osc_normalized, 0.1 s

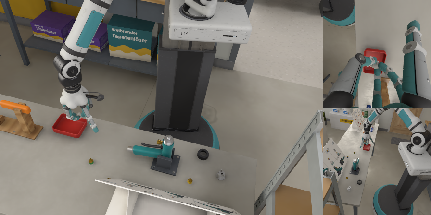R 423 -448 908, 0 0 -100, 49 -87 0, 11, tips 0 -14 145, 100 -33 140, 6 9 144, -9 13 147, -95 -31 143. Base. Camera 1163 -165 1779, -68 3 -73, -1 100 6

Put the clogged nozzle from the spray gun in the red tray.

[-0.022, -0.064, -0.018, -0.003, 0.005, -0.177, 1.00, 0.000, 0.000, 0.000, 0.000, 0.000, 0.000, 0.007, 0.004, 0.005, -0.001, -0.011, -0.008, 0.000, 0.000, 0.000, 0.000, 0.000, 0.000]
